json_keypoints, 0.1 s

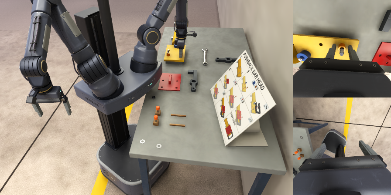R 97 -450 1075, 0 0 -100, -76 -65 0, 110. L 79 507 879, 0 0 -100, 50 -86 0, 40. Base. Camera 855 -690 1712, -52 55 -65, 76 65 -7
{"right": {"points": [97.3, -450.1, 1194.6, 146.9, -408.1, 1074.6, 47.7, -492.2, 1074.6]}, "left": {"points": [78.1, 506.6, 999.4, 93.7, 481.0, 879.4, 63.6, 532.5, 879.4]}, "base": [0.0, 0.0, 0.000]}

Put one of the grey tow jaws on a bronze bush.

{"right": {"points": [97.2, -450.1, 1194.6, 146.8, -408.2, 1074.6, 47.7, -492.3, 1074.6]}, "left": {"points": [78.1, 507.0, 1001.0, 93.7, 481.4, 881.0, 63.7, 532.9, 880.9]}}
